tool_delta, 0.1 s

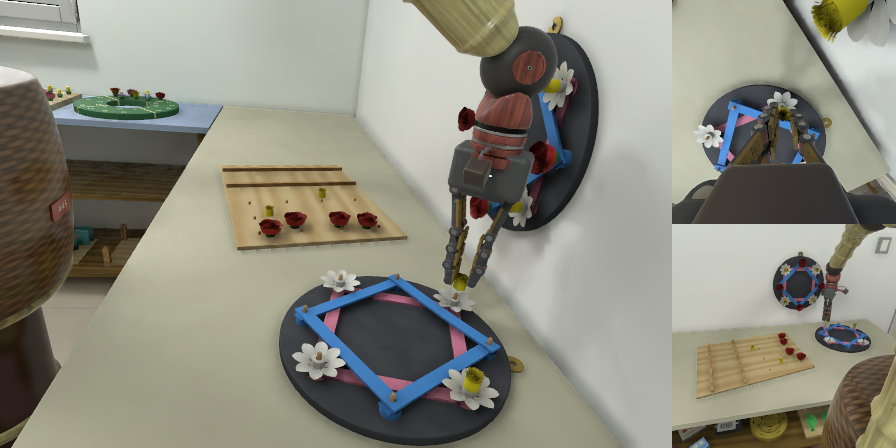R 214 296 514, 0 100 0, 87 0 -49, 17. Base. Camera 1161, 4 42 90, 100 -10 0

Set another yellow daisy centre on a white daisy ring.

R500499504500500500496 B500500500
